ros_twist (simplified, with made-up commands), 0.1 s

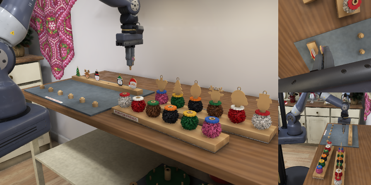R 521 -202 169, 0 1 -100, -95 30 1, 2. Base. Camera -386 -686 348, 86 42 -29, 43 -90 -3

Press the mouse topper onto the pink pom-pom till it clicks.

twist: {linear: {x: -0.128, y: -0.194, z: 0.036}, angular: {x: 0.04, y: -0.03, z: -0.08}}
gripper: {position: 0.000}
cmd_vel: {linear: {x: 0.000, y: 0.000}, angular: {z: 0.00}}
